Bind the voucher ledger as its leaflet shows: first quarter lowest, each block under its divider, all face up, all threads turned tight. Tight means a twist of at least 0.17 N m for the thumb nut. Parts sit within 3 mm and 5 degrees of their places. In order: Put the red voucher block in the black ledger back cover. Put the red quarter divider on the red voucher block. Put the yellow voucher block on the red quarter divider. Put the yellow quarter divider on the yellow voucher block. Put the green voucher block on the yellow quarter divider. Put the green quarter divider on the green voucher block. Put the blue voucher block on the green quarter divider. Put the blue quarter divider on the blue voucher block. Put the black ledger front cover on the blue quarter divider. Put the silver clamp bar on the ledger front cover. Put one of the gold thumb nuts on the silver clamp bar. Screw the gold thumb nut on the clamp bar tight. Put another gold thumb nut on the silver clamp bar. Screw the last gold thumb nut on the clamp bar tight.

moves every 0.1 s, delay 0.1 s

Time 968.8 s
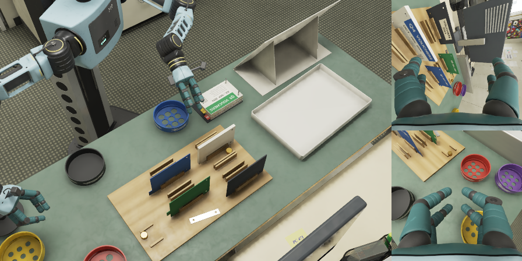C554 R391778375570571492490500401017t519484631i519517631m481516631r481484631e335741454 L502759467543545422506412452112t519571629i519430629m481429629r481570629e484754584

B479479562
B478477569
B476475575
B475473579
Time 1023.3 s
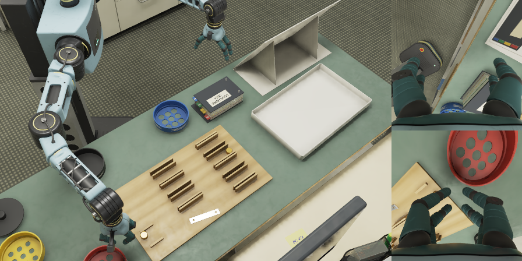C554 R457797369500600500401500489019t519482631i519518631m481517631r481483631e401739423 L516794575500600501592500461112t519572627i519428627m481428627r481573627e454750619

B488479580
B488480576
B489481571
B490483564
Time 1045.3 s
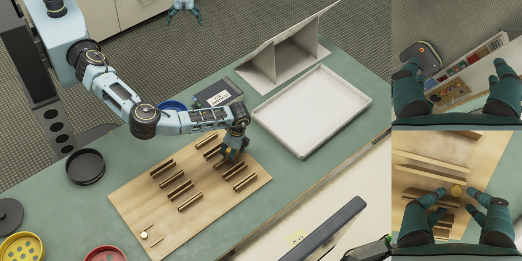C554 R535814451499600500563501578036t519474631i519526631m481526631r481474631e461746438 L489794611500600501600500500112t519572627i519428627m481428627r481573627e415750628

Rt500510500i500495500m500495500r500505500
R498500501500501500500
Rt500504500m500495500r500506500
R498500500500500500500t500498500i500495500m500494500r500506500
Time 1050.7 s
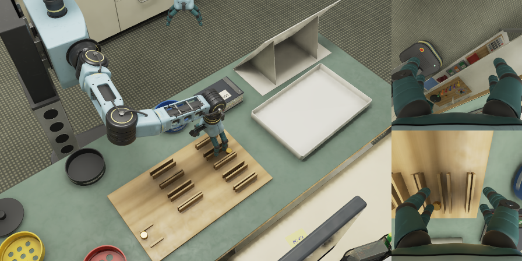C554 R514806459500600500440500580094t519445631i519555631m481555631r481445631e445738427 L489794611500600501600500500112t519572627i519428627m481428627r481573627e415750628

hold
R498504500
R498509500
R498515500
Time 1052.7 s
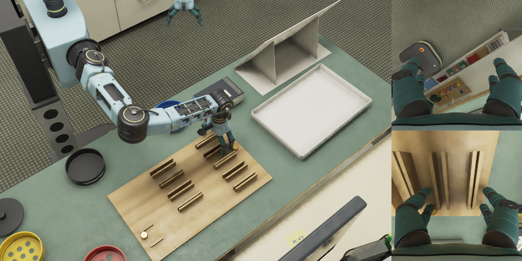C554 R521809464500600500440500580094t519445631i519555631m481555631r481445631e452741431 L489794611500600501600500500112t519572627i519428627m481428627r481573627e415750628

R522488498t500506500i500495500m500495500r500505500
R532494499t500512500i500488500m500488500r500511500
R536496499t500512500r500511500
R536497498t500511500i500489500m500489500r500511500e528507525
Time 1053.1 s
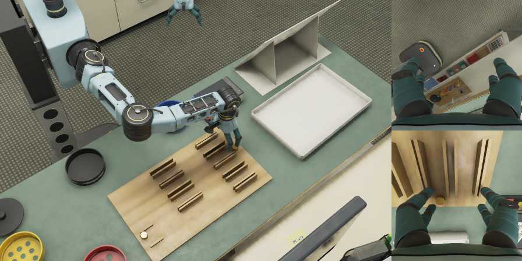C554 R530806463499600500440499580075t519455631i519546631m481546631r481453631e459744436 L489794611500600501600500500112t519572627i519428627m481428627r481573627e415750627

R535497498t500512500i500489500m500489500r500511500
R527499498t500512500i500489500m500489500r500511500
R518501499t500511500i500488500m500488500r500511500
Rt500505500i500494500m500494500r500510500
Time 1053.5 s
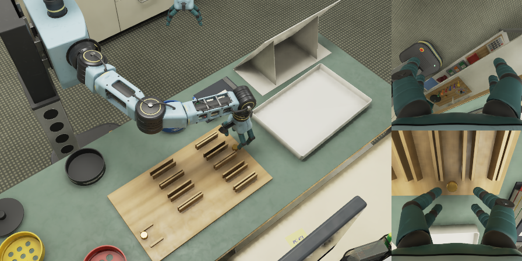C554 R541806462499600500440499580046t519470631i519533631m481533631r481467632e466745443 L489794611500600501600500500112t519572627i519428627m481428627r481573627e415750628

Rt500503500i500495500m500495500r500505500
Rr500502499
Rt500506498i500491498m500491498r500507498
Rt500501500i500499500m500499500r500501500
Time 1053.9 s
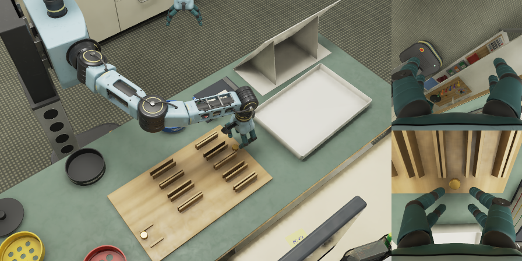C554 R541806462500600500440500580039t519473631i519528631m481529631r481471631e467745444 L489794611500600501600500500112t519572627i519428627m481428627r481573627e415750628

Ri500499500m500499500r500501500
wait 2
R499504498
R499509497
R499516497
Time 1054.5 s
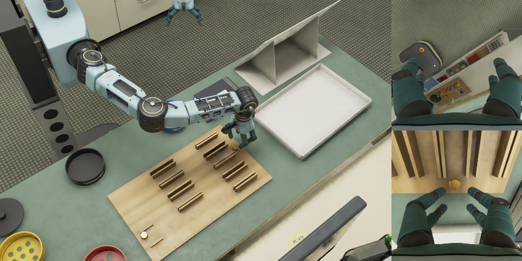C554 R541807462500600500440500580039t519473631i519527631m481527631r481473631e467746444 L489794611500600501600500500112t519572627i519428627m481428627r481573627e415750628

R499519498
R499518499
R499514500
R498508501
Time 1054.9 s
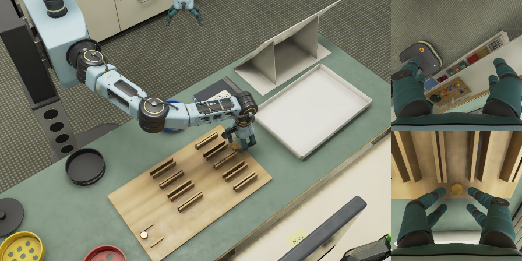C554 R541813461500600500440500580039t519473631i519527631m481527631r481473631e467747445 L489794611500600501600500500112t519572627i519428627m481428627r481573627e415750628

Rt500506500i500494500m500494500r500506500
Rt500502500i500498500m500498500r500502500
Rt500508498i500491498m500491498r500509498
Rt500514496i500483495m500483495r500517495
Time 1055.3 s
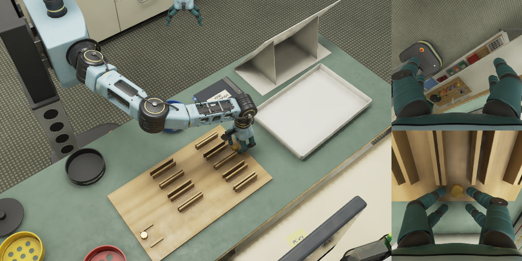C554 R541815461500600499440500580034t519474632i519524631m481524631r481476631e467748445 L489794611500600501600500500112t519572627i519428627m481428627r481573627e415750628

Rt500517495i500477492m500477492r500522492
Rt500513496r500518493
R499498500t500514496i500481493m500488496r500512496
R499493500i500480493
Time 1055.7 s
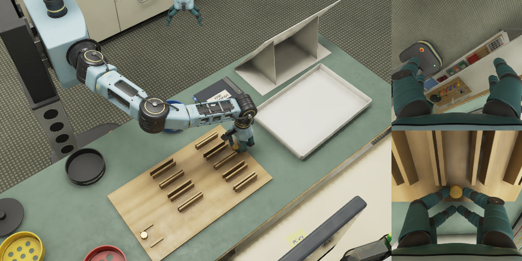C554 R541815461500600500440500580019t519482629i519517629m481506625r481494625e467748445 L489794611500600501600500500112t519572627i519428627m481428627r481573627e415750628

R499487500i500480492
R498480501i500479491
R498475501
R498475501
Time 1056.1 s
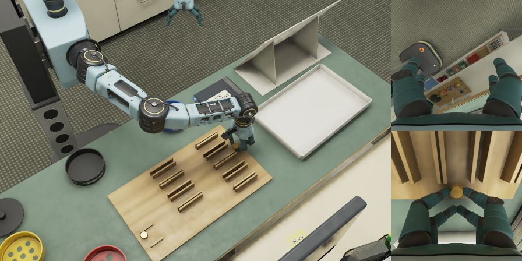C554 R541811461500600500440500580019t519483630i519518630m481506626r481494626e467746444 L489794611499600501600501500112t519572627i519428627m481428627r481573627e415750628

R499477500
hold
R499494500
hold
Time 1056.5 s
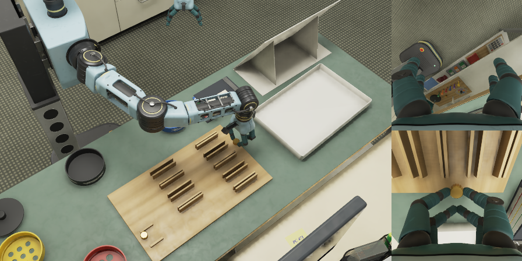C554 R541804461500600500440500580019t519482630i519518630m481506626r481494626e466745444 L489794611500600501600500500112t519572627i519428627m481428627r481573627e415750628

hold
hold
R498488508
R499477517500499500500
R499467533500491500500
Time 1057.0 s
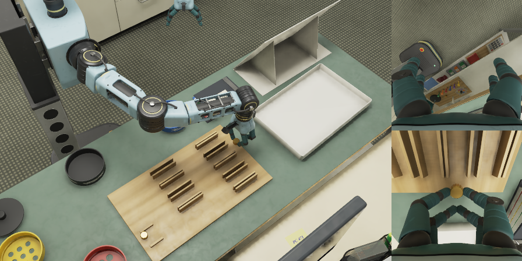C554 R541803462500600500440500580019t519482630i519518630m481506627r481494626e467745444 L489794611500600501600500500112t519572627i519428627m481428627r481573627e415750628

R498466547500481500500
R496474561500468500500
R495485568500457500500e518496526
R494492571500451500500e518499530
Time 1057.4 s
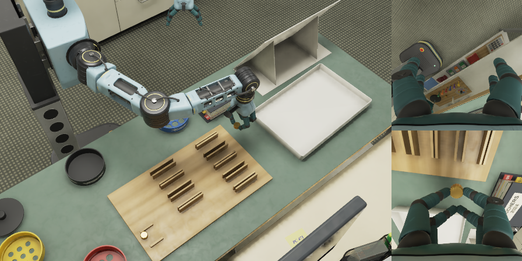C554 R541793478500600500422500563019t519483630i519518630m481506627r481494626e471744450 L489794611500600501600500500112t519572627i519428627m481428627r481573627e415750628

R494494572500448500500e518500534
R493495573500448500500e518502538
R493496573500448500500e518501543
R494496573501448500500e516500546
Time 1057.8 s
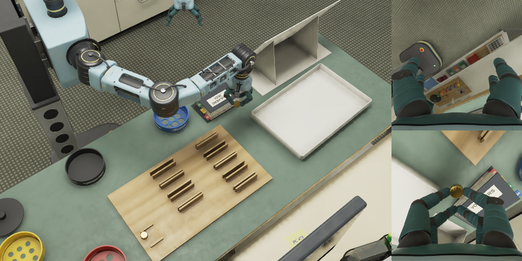C554 R540791502500600499400500507019t519483630i519518630m481506627r481494626e478744462 L489794611499600501600501500112t519572627i519428627m481428627r481573627e415750628

R494497569501451500500e514497547
R495504552501463500500e509500537
R496511531500478499500
R497513512500490499500
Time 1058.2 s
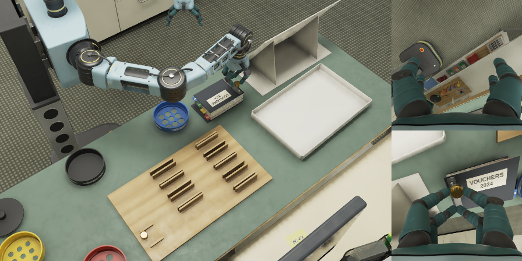C554 R539793525500600499411499454019t519483630i519518630m481506627r481494626e482743474 L489794611500600501600500500112t519572627i519428627m481428627r481573627e415750628

R498511504
R498507500
R499504500
hold
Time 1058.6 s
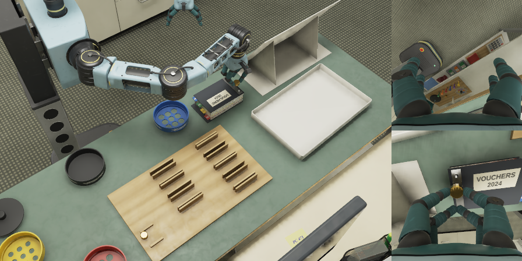C554 R539796526500600499413500451019t519483630i519518630m481506627r481494626e482745475 L489794611500600501600500500112t519572627i519428627m481428627r481573627e415750628

R499500500
hold
R498499500
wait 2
R501501496
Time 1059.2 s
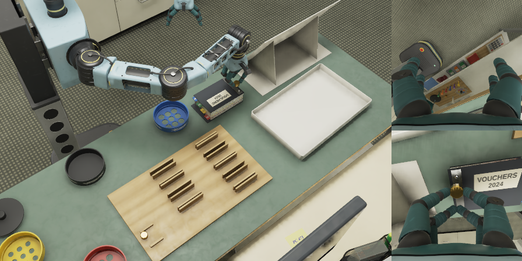C554 R539796526500600500413500451019t519483630i519518630m481506627r481494626e482745475 L489794611500600501600500500112t519572627i519428627m481428627r481573627e415750628

R503503492
R505505489
R505506489
R503506492
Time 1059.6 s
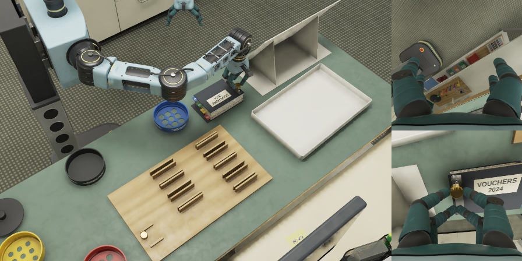C554 R541798523500600500413500451019t519483630i519518630m481506627r481494626e481746474 L489794611500600501600500500112t519572627i519428627m481428627r481573627e415750628

R501506496
R499506499
R498505500
R498504500
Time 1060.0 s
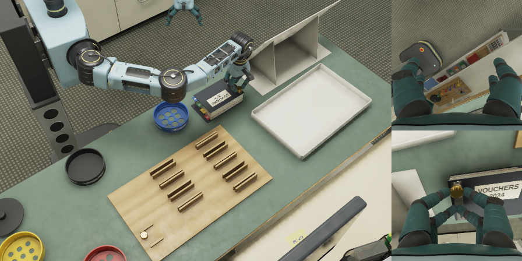C554 R542801522500600500413500451019t519482630i519517630m481506627r481494626e481747474 L489794611500600501600500500112t519572627i519428627m481428627r481573627e415750628

R499502500500502500500
R500501501500514500500
R503501502500529500500
R506501502500548500500
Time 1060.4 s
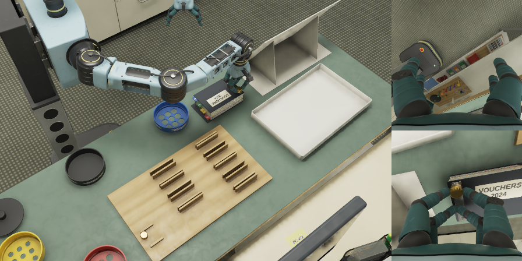C554 R542801522500600500407500463019t519482630i519517630m481506627r481494626e481747475 L489794611500600501600500500112t519572627i519428627m481428627r481573627e415750628

R508500501500562500500
R510501499500571500500
R510501497500575500500e502498514
R509501494500576499500
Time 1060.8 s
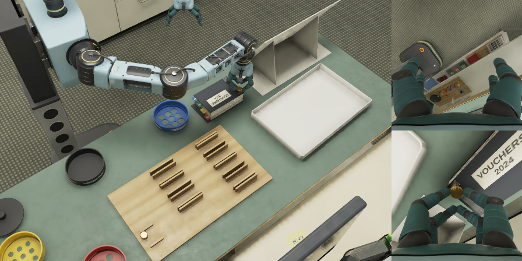C554 R546801522500600500412500547019t518482630i519517630m481506627r481494626e482747479 L489794611500600501600500500112t519572627i519428627m481428627r481573627e415750628

R508500492500576499500
R506500490500576500500
R504500489500577500500
R501501488500577500500
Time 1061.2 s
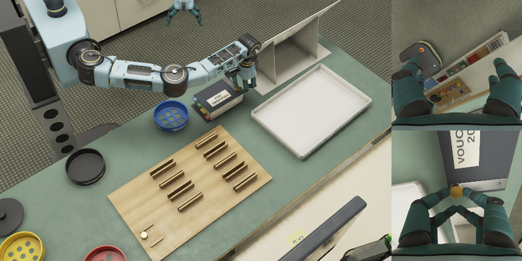C554 R548801519500600500471500596019t518482630i519517630m481506627r481494626e482747480 L489794611500600501600500500112t519572627i519428627m481428627r481573627e415750628

R498501487500576500500e500501493
R495501488500576500500e499500489
R493500489499576500500
R491500490500576500500
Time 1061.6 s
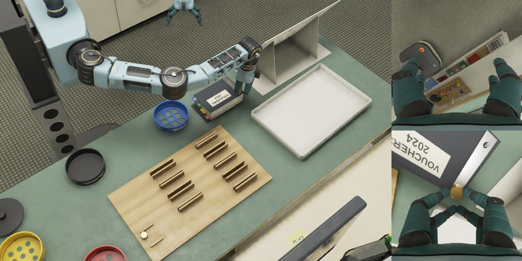C554 R548801515500600500565500576019t518482630i519517630m481506627r481494626e482747476 L489794611500600501600500500112t519572627i519428627m481428627r481573627e415750628

R489500492500575500500
R487500494500575500500
R486500497500576500500
R486500500500576500500e497501489
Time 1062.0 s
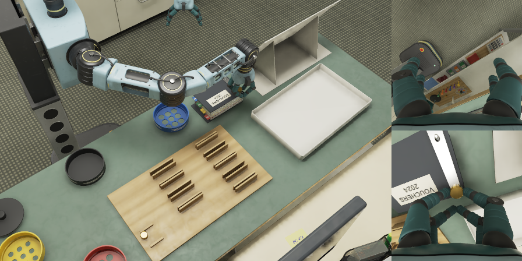C554 R544801513500600500600500498019t518482630i519517630m481506627r481494626e480749470 L489794611499600501600501500112t519572627i519428627m481428627r481573627e415750628

R486501502500576500500
R487500505500576501500
R489500507500575501500
R491500509500575501500
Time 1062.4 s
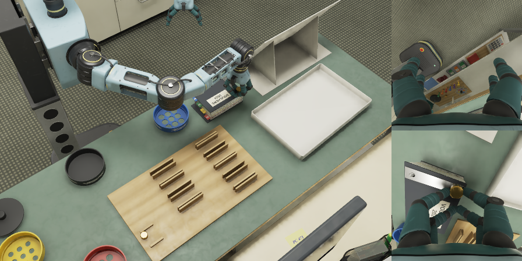C554 R540801515500600500562500421019t518482630i519517630m481506627r481494626e479750468 L489794611500600501600500500112t519572627i519428627m481428627r481573627e415750628

R493501511500575500500
R495500512500576500500e502503509
R497500512500574500500e503501511
R499500510500565500500
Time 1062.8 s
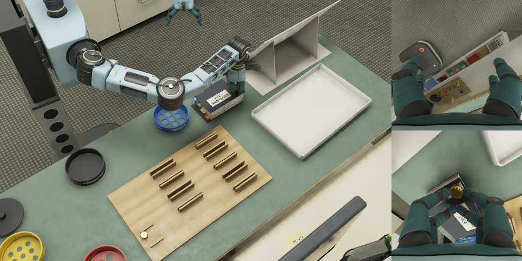C554 R539801518501600500479500402019t518482630i519517630m481506627r481494626e480751469 L489794611500600501600500500112t519572627i519428627m481428627r481573627e415750627

R500500508500551500500
R500500505500532500500
hold
hold
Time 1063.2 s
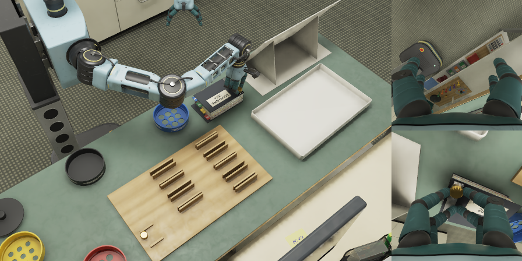C554 R540801520501600500445500416019t519482630i519517630m481506627r481494626e480751471 L489794611500600501600500500112t519572627i519428627m481428627r481573627e415750628

hold
hold
R497499499500487500500t500509497i500484494m500495497r500505498
R496497497500473500500t500503499i500495498m500498499r500502499
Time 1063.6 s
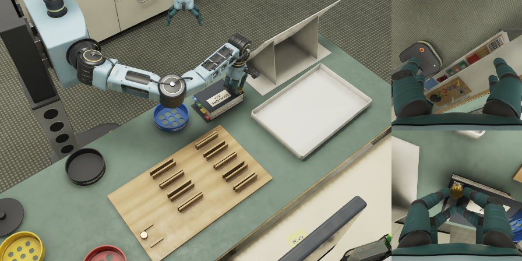C554 R540801520501600500451500413019t519482630i519517630m481506626r481494626e480751471 L489794611500600501600500500112t519572627i519428627m481428627r481573627e415750628

R496497494500454500500t500499500i500501500m500501500r500499500
R497497491500442500500t500497500i500503500m500503500r500497500
R499498489500433500500t500496500i500504500m500504500r500496500e500496495
R501499489500431500500e500495496
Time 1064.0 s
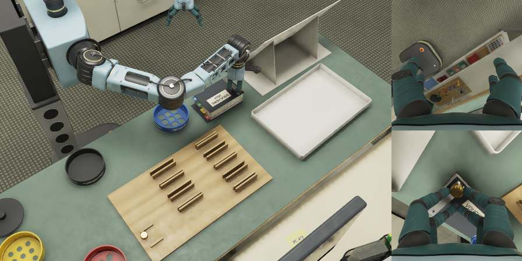C554 R539800517500600500505500400025t519479630i519521630m481509627r481491627e479751469 L489794611500600501600500500112t519572627i519428627m481428627r481573627e415750628

R503499490500429500500i500501500m500507501r500493501e501495499
R504499491500429500500i500501500m500510503r500491503e501497501
R506499492500429500500t500499501i500501501m500510504r500490504e502496504
R508499494500430500500m500508503r500492503
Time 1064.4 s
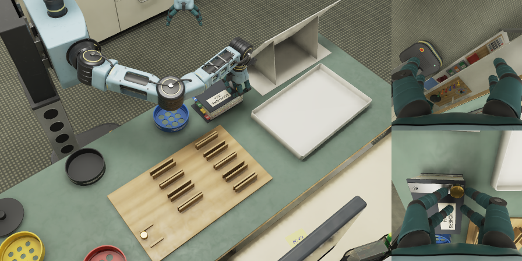C554 R541801514500600500577500437029t519477630i519522630m481518629r481483629e479749468 L489794611500600501600500500112t519572627i519428627m481428627r481573627e415750628

R509499496500430500500i500501501m500506502r500494502
R510498499500430500500i500501500
R509499501500429499500
R509499503500429499500
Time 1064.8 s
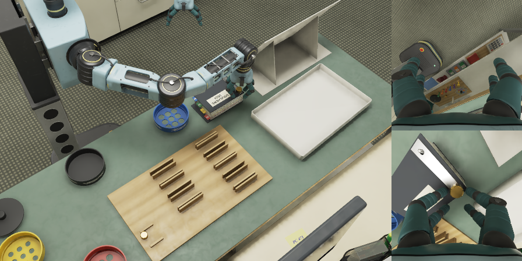C554 R545800513499600500599501514031t519477631i519523631m481523631r481477631e480749471 L489794611500600501600500500112t519572627i519428627m481428627r481573627e415750628

R508499505500429499500r500499500
R507499507500429500500
R506499509500429500500e503493519
R504499510500429500500
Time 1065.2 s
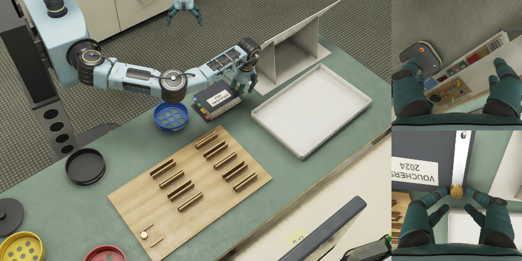C554 R548801515499600500556500583031t519477631i519524631m481523631r481477631e482748476 L489794611500600501600500500112t519572627i519428627m481428627r481573627e415750628

R501499511500430499500
R499498511500430499500
R496499511500430499500
R495499511500429499500
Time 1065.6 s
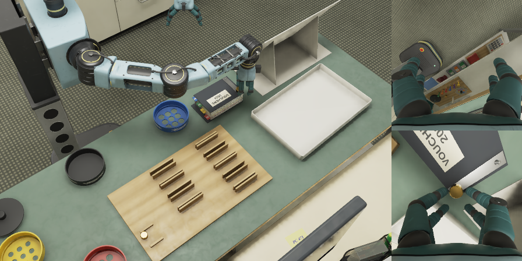C554 R548800519500600500467500594031t519477631i519524631m481523631r481477631e482747480 L489794611500600501600500500112t519572627i519428627m481428627r481573627e415750628

R492499510500429500500
R490499509500429500500
R489499506500429500500e500498497
R488499504500430500500e499496493
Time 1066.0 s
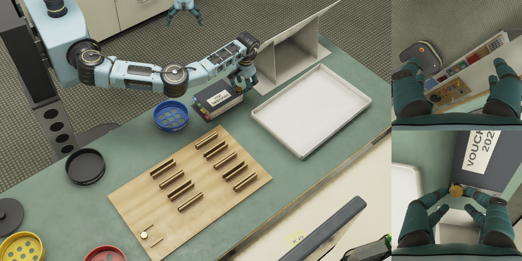C554 R546801522500600500412500548031t519477631i519524631m481523631r481476631e482747479 L489794611500600501600500500112t519572627i519428627m481428627r481573627e415750628

R488499501500430500500
R487499500500431500500t500505500i500495500m500495500r500505500
R489499499500440500500
R491499498500454500500t500505500m500495500
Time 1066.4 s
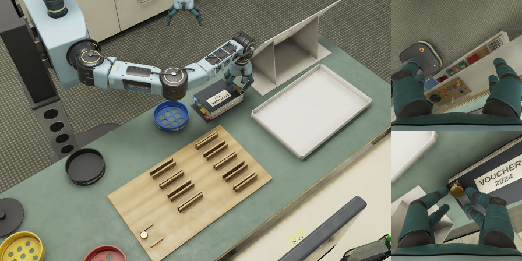C554 R543801522500600500404500470024t519480631i519521631m481520631r481480631e482747475 L489794611500600501600500500112t519572627i519428627m481428627r481573627e415750628

R496499499500483500500t500504500i500495500m500495500r500505500
R500499501500512500500t500505498i500493498m500493498r500507498
R504499502500540500500t500515493i500478490m500479490r500521490
R507499502500557500500t500524488i500466481m500469481r500531482
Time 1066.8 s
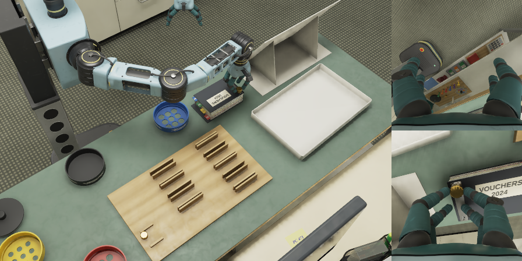C554 R543801522500600500405500470019t519482631i519518631m481511629r481489629e482747475 L489794611500600501600500500112t519572627i519428627m481428627r481573627e415750628

R509499500500567500500t500521490i500469483m500476486r500523486e502498515
R509498499500570500500t500520491i500470484m500483491r500516491
R508498496500571499500t500519492i500471485m500484492r500515492
R507498495500571499500m500485492
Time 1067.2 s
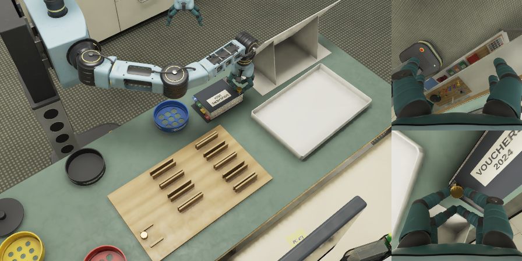C554 R546801522500600500412500547018t519483630i519517630m481505626r481494626e482747479 L489794611500600501600500500112t519572627i519428627m481428627r481573627e415750628

R506498492500571500500i500472486r500515492
R504498491500570500500t500518493i500473487m500486492r500514493
R502498490499570500500t500517493m500487493r500513493
R500498490499571500500i500474488m500488494r500512494e499498498
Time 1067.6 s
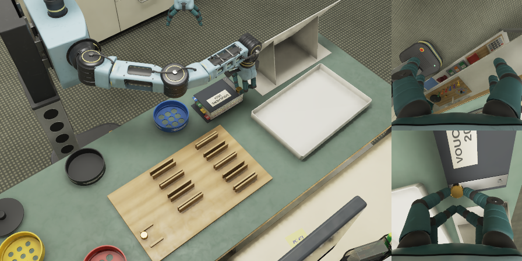C554 R549801519500600500475500597018t518483630i519517630m481505626r481494626e482747479 L489794611500600501600500500112t519572627i519428627m481428627r481573627e415750628

R497498489499571500500t500516494i500475489m500489494
R495498489500571500500i500476489r500511495
R493499490500571500500m500490494
R491499491500571500500t500515494i500477490m500490495r500510495
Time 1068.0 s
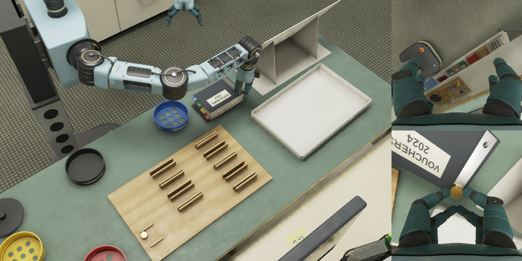C554 R548801515500600500555500584018t518483630i519517630m481505627r481494627e481748476 L489794611499600501600501500112t519572627i519428627m481428627r481573627e415750628

R490498493500571500500i500478490m500491495r500509495
R488498495500570500500t500514495i500479491m500492496r500509496e498502489
R488498497500570500500r500508496e497501489
R487499499500571500500e498501491
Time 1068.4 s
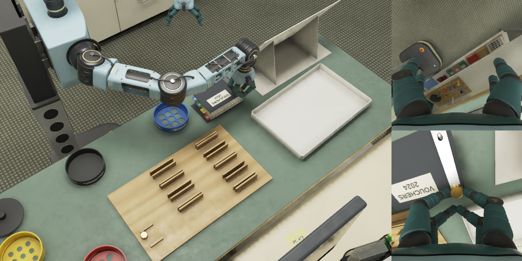C554 R545801513500600500599500516018t518483630i519517631m481505627r481494627e480749471 L489794611499600501600501500112t519572627i519428627m481428627r481573627e415750628

R487499502500571500500m500492496e498501493
R488499504500571500500t501513495i499480491m500493496r500507496
R489499506501571500500i499480492r500507497
R490498508501571500500i499480492m500493497
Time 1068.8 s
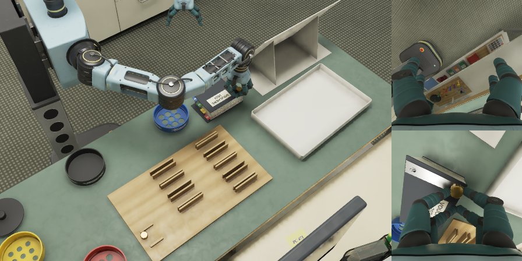C554 R541801514500600500578500438018t519483630i519518631m481506627r481494627e479749468 L489794611500600501600500500112t519572627i519428627m481428627r481573627e415750628

R492498510501571500500
R494499511500571500500
R496499511500571500500
R498499511500569500500e503501511
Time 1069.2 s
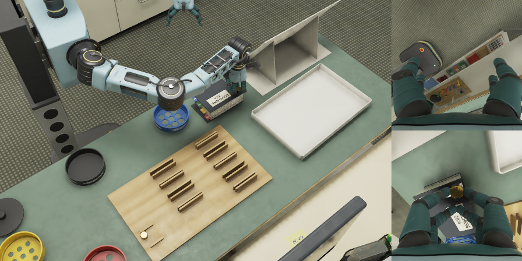C554 R539801518500600500496500400018t519483630i519518631m481506627r481494627e479751469 L489794611500600501600500500112t519572627i519428627m481428627r481573627e415750628

R500499510500560500500
R501498508500548500500t500512496i499481492m500494497r500506497
R500498505500530500500i499481492
hold
